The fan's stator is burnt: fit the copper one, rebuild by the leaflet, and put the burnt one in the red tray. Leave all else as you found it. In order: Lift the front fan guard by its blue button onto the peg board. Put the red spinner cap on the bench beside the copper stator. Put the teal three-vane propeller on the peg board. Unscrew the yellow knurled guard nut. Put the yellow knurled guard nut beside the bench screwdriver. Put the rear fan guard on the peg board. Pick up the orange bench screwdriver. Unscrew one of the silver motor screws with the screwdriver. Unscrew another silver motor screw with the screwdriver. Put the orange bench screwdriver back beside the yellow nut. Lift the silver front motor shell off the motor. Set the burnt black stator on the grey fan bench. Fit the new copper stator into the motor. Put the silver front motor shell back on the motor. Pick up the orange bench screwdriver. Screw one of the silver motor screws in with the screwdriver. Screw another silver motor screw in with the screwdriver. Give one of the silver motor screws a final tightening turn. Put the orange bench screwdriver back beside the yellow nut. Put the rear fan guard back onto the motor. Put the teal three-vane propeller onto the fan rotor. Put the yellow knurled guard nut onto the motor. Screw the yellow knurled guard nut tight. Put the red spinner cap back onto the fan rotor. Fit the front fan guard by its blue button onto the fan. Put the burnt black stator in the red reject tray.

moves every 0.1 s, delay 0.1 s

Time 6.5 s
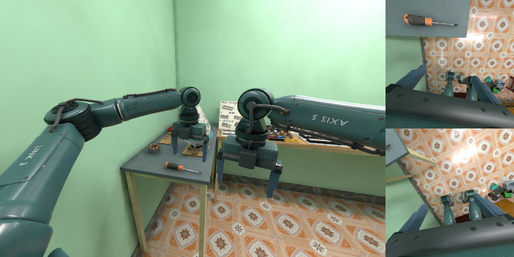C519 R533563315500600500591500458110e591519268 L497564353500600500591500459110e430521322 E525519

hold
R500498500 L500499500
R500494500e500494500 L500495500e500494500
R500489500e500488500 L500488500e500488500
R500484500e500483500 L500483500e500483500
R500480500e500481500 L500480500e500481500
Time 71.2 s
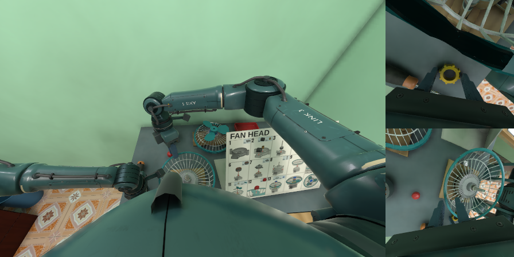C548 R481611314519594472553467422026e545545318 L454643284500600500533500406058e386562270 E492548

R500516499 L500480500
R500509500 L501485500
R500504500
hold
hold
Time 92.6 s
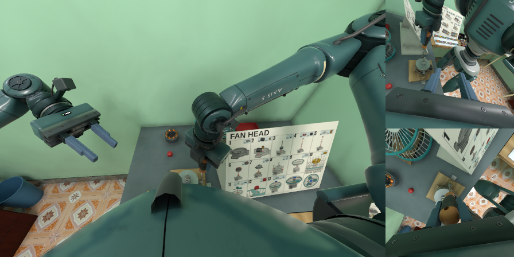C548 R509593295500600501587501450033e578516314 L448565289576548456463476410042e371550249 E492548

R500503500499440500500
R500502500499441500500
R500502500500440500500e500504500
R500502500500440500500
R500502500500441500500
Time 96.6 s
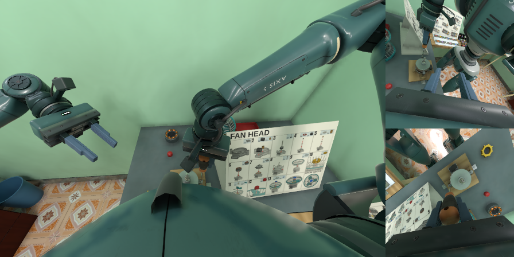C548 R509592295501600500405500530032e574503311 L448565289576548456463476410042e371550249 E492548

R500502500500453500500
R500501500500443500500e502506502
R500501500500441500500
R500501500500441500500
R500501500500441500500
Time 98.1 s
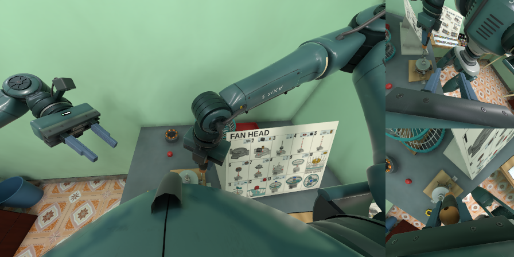C548 R509593295500600501596500471033e578514314 L448565289576548456463476410042e371550249 E492548

R500501500500441500500
R500501500500442500500e502504500
R500501500500441500500
R500501500500441500500
R500501500500440500500e501504501
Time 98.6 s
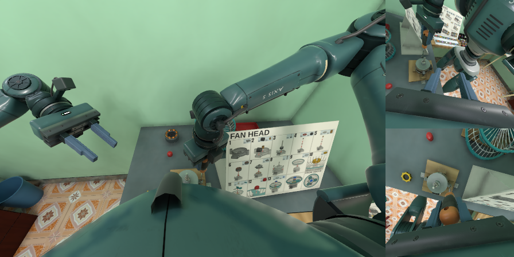C548 R509592295500600500575500566033e579516314 L448565289576548456463475410042e371550249 E492548

R500501500500445500500
R499501500500466500500
hold
R500501500500498500500
hold
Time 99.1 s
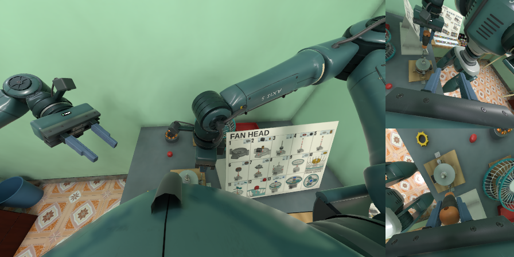C548 R509593295500600500509500600033e579518314 L448565289576548456463476410042e371550249 E492548

hold
R500497500
R500495500
R500496500
R500498500500505500500
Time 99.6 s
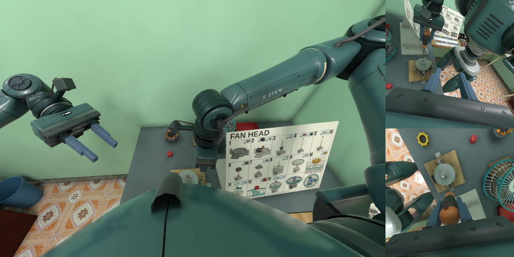C548 R509592295500600500509500600033e580517314 L448565289576548456463475410042e371550249 E492548

R500499500500526500500
R500500500500547500500e498494499
R500500500500557500500
R500499500500558501500e499494498
R500500500500559501500
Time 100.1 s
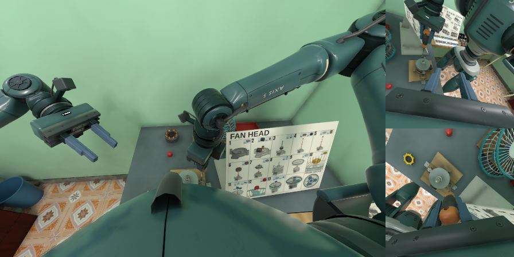C548 R509591295500600500572500570032e579515314 L448565289576548456463476410042e371550249 E492548

R500500500499559501500e498495498
R499500500499559500500
R500500500500558500500
R500500500500559500500e497492498
R500499500500559501500
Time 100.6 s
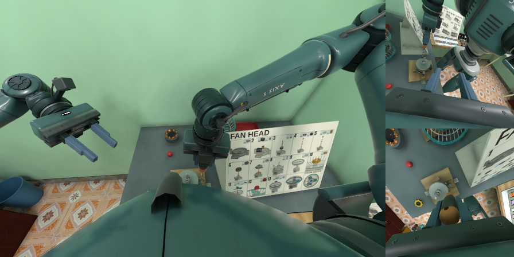C548 R509591295500600500594500466032e578511313 L448565289576548456463476410042e371550249 E492548

R500499500500559500500
R500500499500558500500e496493499
R500500500500558500500
R500500500500559500500e497492498
R500500500500559500500
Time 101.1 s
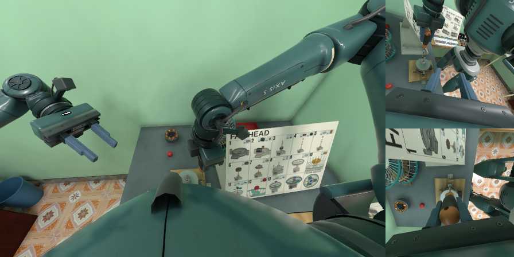C548 R509591295500600500510500401032e576508312 L448565289576548456463476410042e371550249 E492548

R500500500500559500500e497491497
R500500500500559500500
R500500500500559501500
R500500500500560500500e497490497
R501500500500558500500
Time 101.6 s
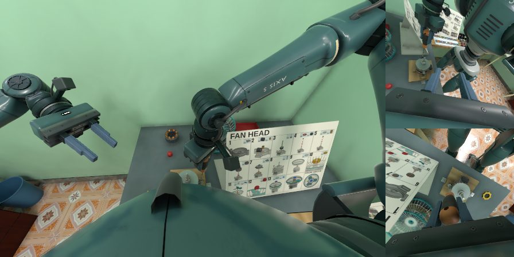C548 R509591295500600500414500449032e575503310 L448565289576548456463475410042e371550249 E492548

R500499500500558500500
R500500499500554500500e495490496
R500503500500534500500
R500505500500508500500
R500504500500477500500
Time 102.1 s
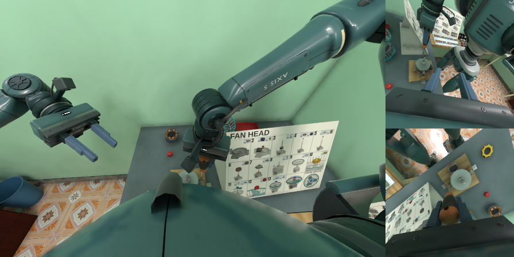C548 R509592295500600500405500531032e573500309 L448565289576548456463476410042e371550249 E492548

R500502500500453500500
R500501500500442500500
R500501500500441500500e503508503
R500501500500440500500
R500501500500440500500
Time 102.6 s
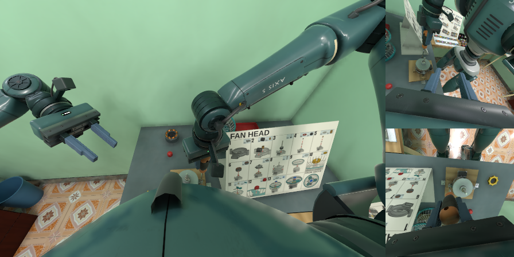C548 R509593295501600500418501443033e574505311 L448565289576548456463476410042e371550249 E492548

R500501500500441500500e503508502
R500501500500441500500
R500501500500440500500
R500501500500441500500e503507502
R500501500500440500500
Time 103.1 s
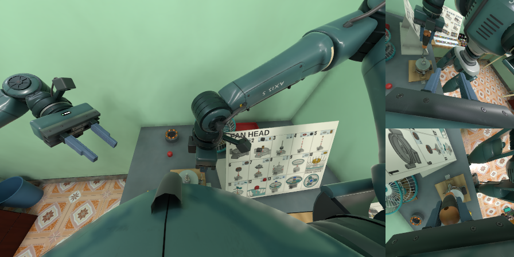C548 R509592295501600501504501400033e576508312 L448565289576548456463476410042e371550249 E492548

R500501500500441500500
R500501500499441500500e502506501
R500501500499441500500
R500501500500441500500
R500501500500441500500e502506501
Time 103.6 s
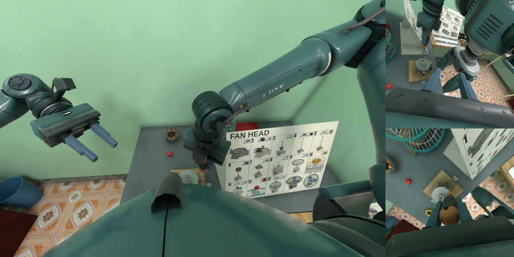C548 R509593295500600501592500461033e577511313 L448565289576548456463476410042e371550249 E492548

R499501500500441500500
R499501500500441500500
R500501500500441500500e503506501
R500501500500440500500
R500501500500440500500
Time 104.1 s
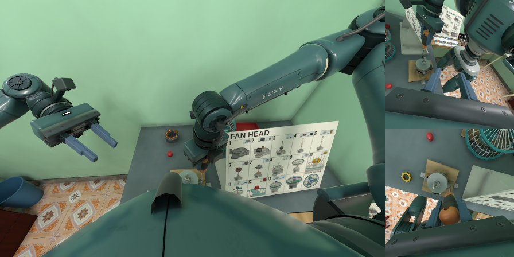C548 R509592295500600500567500574033e579515314 L448565289576548456463476410042e371550249 E492548

R500501500500445500500e500502500
R500501500500466500500
hold
hold
R500501500500500500500
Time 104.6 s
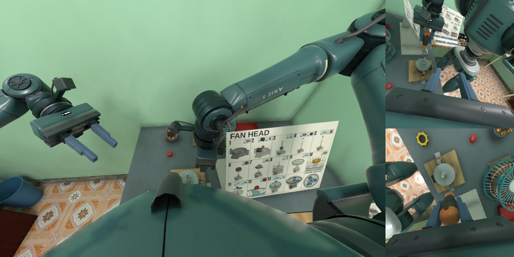C548 R509592295500600500509500600032e579515314 L448565289576548456463476410042e371550249 E492548

hold
hold
R500498500
R500495500
hold
R500498500500505500500
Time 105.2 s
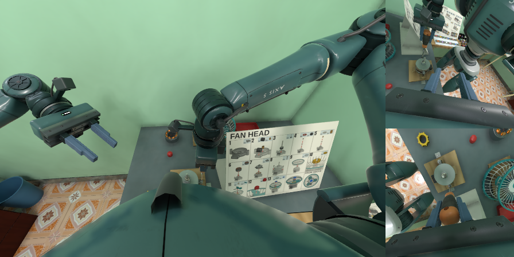C548 R509591295500600500509500600032e579515314 L448565289576548456463476410042e371550249 E492548

R500499500500525500500
R500500500500547500500
R500500500500557501500e500496499
R500500500500559501500
R500500500500558500500e498493499
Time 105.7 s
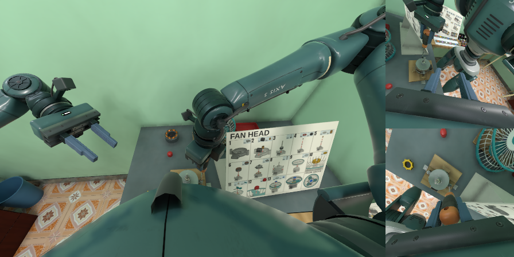C548 R509591295499600501579500561032e579513313 L448565289576548456463476410042e371550249 E492548

R500500500499559500500
R499500500500559501500e498492498
R500500500500558501500
R500499500500559500500e497492498
R500500500500559500500
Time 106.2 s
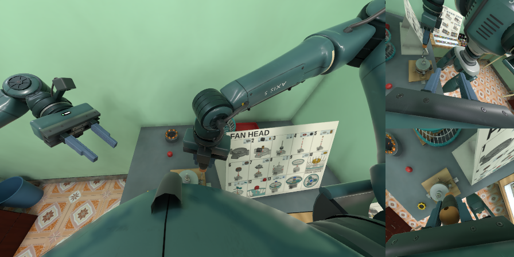C548 R509591295500600501594501466032e578510313 L448565289576548456463475410042e371550249 E492548

R500500500500559500500e497492498
R500500500500559501500
R500499500500559501500e497491497
R500500500500559500500
R500500500500559500500
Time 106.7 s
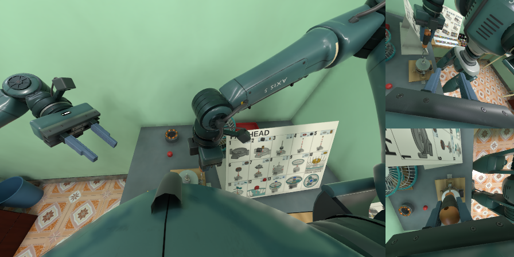C548 R509591295500600501509501400032e576506311 L448565289576548456463476410042e371550249 E492548

R500500500500558500500e497491497
R500500500500558501500
R500499499500559501500e495489495
R501499499500559500500
R500500500500559500500
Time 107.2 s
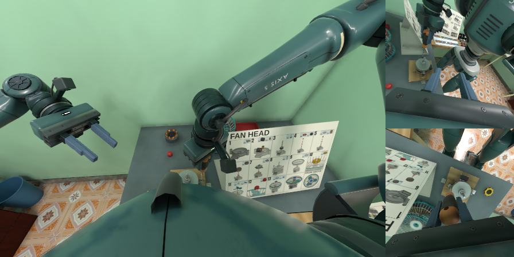C548 R509591295500600500409500458032e573500309 L448565289576548456463476410042e371550249 E492548

R500500500499559500500e495489495
R500500500500555500500
R500503500500534500500
R500505500500508500500
R500504500500477500500
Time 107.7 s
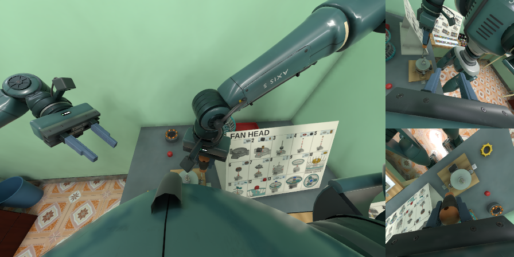C548 R509592295500600500404500529032e571497308 L448565289576548456463476410042e371550249 E492548

R500502500500453500500
R500502500500443500500e505510505
R500502500500440500500
R500502500500440500500
R500502500499440500500
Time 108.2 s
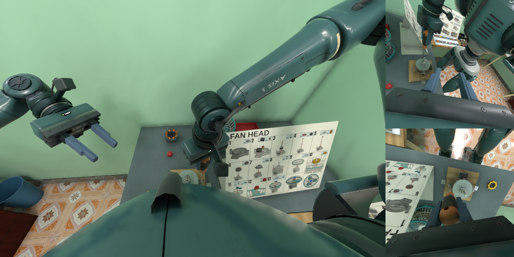C548 R509593295501600501417501444033e572501310 L448565289576548456463476410042e371550249 E492548

R500502500499440500500e504509503
R500502500500440500500
R500502499500441500500
R500502500500441500500
R500502500499440500500e504507502
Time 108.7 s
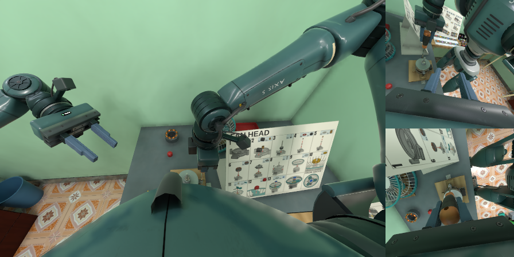C548 R509592295501600501515501401033e575505312 L448565289576548456463476410042e371550249 E492548

R500502500499441500500
R500502500500440500500
R500502500500439500500e504508502
R500501500499440500500
R500501500499440500500
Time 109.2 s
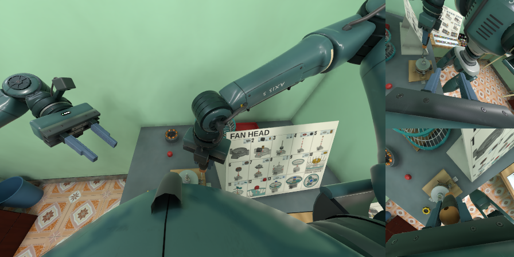C548 R509592295500600501598500482033e577510313 L448565289576548456463476410042e371550249 E492548

R500501500500441500500e502505501
R500501500500441500500
R500501500500440500500
R500501500500440500500e502505501
R500501500500440500500
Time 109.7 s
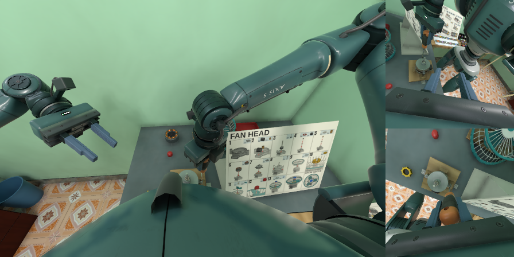C548 R509592295500600500567500574033e578512313 L448565289576548456463476410042e371550249 E492548

R500501500500445500500
R500501500500467500500
R500501500500488500500
hold
hold
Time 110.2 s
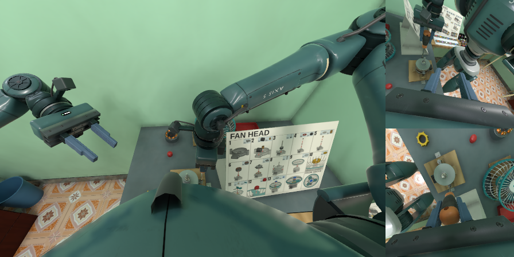C548 R509592295500600500509500600032e579514314 L448565289576548456463476410042e371550249 E492548

R500498500
R500496500
R500496500
R500498500500504500500
R500499500500525500500e499495499
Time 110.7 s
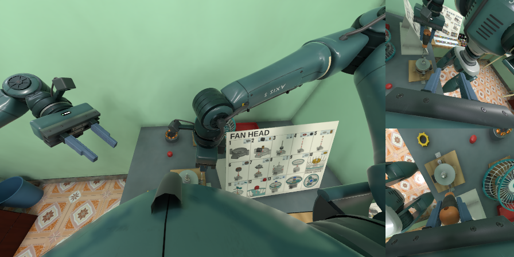C548 R509591295499600500510500600032e579514313 L448565289576548456463476410042e371550249 E492548

R500500500500548500500
R500500500500557500500e498494499
R500500500500558501500
R500500500500559501500e498492498
R500500500499559500500
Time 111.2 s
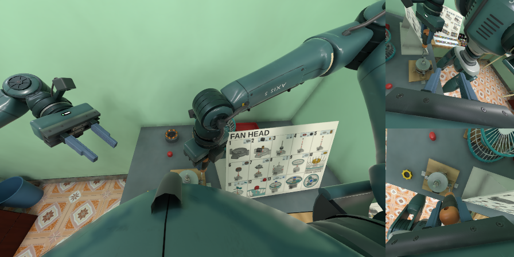C548 R509591295499600501585500552032e578512313 L448565289576548456463476410042e371550249 E492548

R499499500499559500500e497492498
R500500500500558500500
R500500500501558500500
R500500500500559501500e497491497
R500500500500559501500
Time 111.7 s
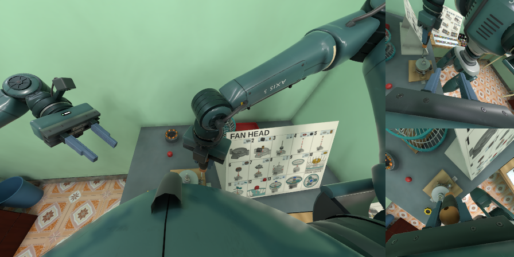C548 R509591295500600501577500436032e576506311 L448565289576548456463475410042e371550249 E492548

R500500500500558500500
R500500500500559500500e496491497
R500499500500559500500
R500499499500559501500
R500500500500559501500e496489496
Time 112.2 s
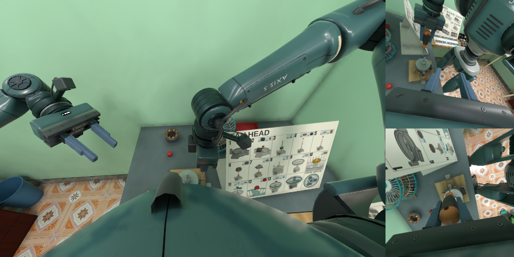C548 R509591295500600500476500403032e574502310 L448565289576548456463475410042e371550249 E492548

R500500500500558500500
R500500500500558500500
R500500500500559500500e495489495
R501499500500559500500
R500500500500559500500e494487494
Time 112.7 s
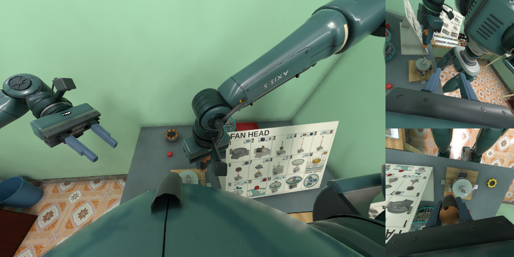C548 R509591295500600500405500469032e572497308 L448565289576548456463475410042e371550249 E492548

R500501499499554500500
R500503500500534500500
R500505500500508500500
R500504500500477500500
R500503500500453500500e504510505
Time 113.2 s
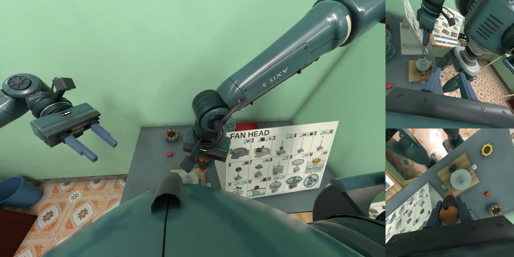C548 R509592295500600500401500517032e569494307 L448565289576548456463476410042e371550249 E492548

R500502500499442500500
R500502500500440500500
R500502499500440500500e505511505
R500502500500441500500
R500502500499440500500
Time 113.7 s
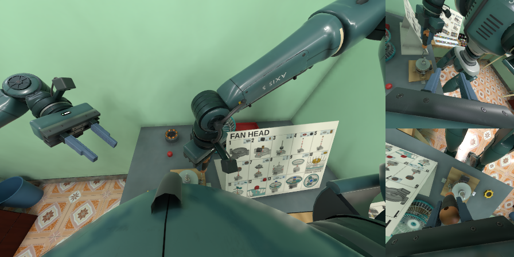C548 R509592295501600501432501427033e572499309 L448565289576548456463476410042e371550249 E492548

R500502500499440500500e505510504
R500502500500440500500
R500502500500439500500
R500502500499440500500e505510504
R500502500499440500500
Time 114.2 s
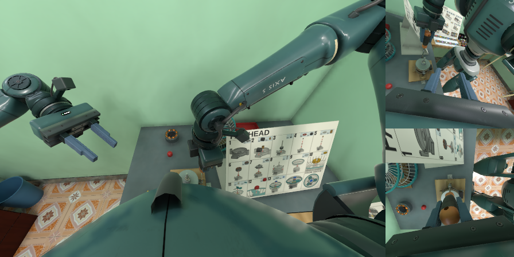C548 R509592295501600501547501412033e574505311 L448565289576548456463476410042e371550249 E492548

R500502500500440500500
R500502500500440500500e504508502
R500502500499440500500
R500502500499441500500
R500502500500440500500e503507502
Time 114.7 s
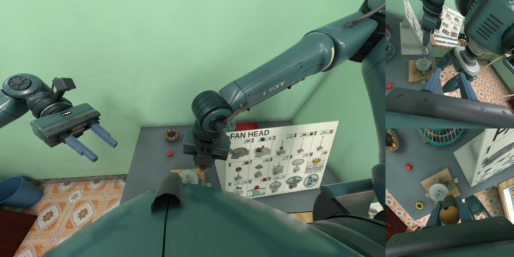C548 R509592295500600501600500493033e576508312 L448565289576548456463476410042e371550249 E492548

R500502499500440500500
R500502500500440500500
R500502500499440500500e503507501
R500502500499440500500
R500502500500445500500
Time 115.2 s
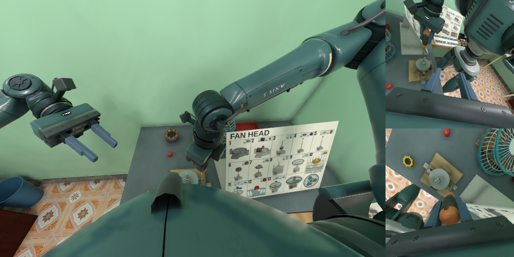C548 R509592295500600500540500592033e578512313 L448565289576548456463475410042e371550249 E492548

R500502500500465500500
R500502500500487500500
hold
hold
R500499500
R500496500
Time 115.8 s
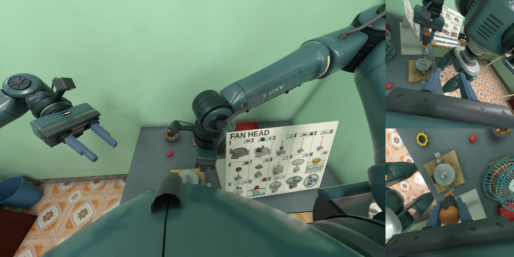C548 R509592295500600500510500599032e578513313 L448565289576548456463476410042e371550249 E492548

R500495500
R500497500500504500500
R500499500500524500500e499494499
R500500500500547500500
R500500500500557500500e498492498
